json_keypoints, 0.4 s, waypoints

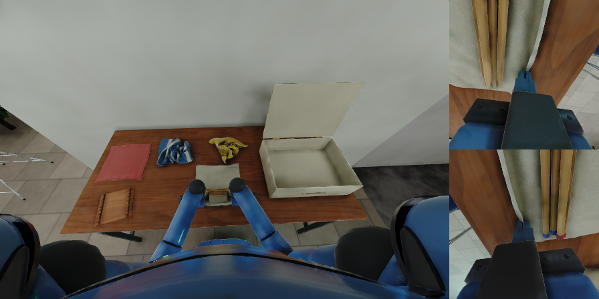R 363 -70 13, 0 0 -100, 100 1 0, 2. L 362 108 13, 0 0 -100, -100 0 0, 2. Base. Camera 102 -3 858, 60 -2 -80, -4 -100 0
{"right": {"points": [363.1, -70.6, 133.5, 351.9, -70.4, 13.5, 374.2, -70.2, 13.5]}, "left": {"points": [361.6, 107.9, 133.4, 350.6, 108.0, 13.4, 373.0, 108.1, 13.4]}, "base": [0.0, 0.0, 0.000]}

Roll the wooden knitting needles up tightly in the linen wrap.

{"right": {"points": [367.2, -70.9, 129.5, 355.1, -70.5, 9.5, 379.0, -70.5, 9.5]}, "left": {"points": [365.2, 107.5, 131.4, 353.8, 107.8, 11.3, 377.8, 107.9, 11.5]}, "base": [0.0, 0.2, 0.000]}
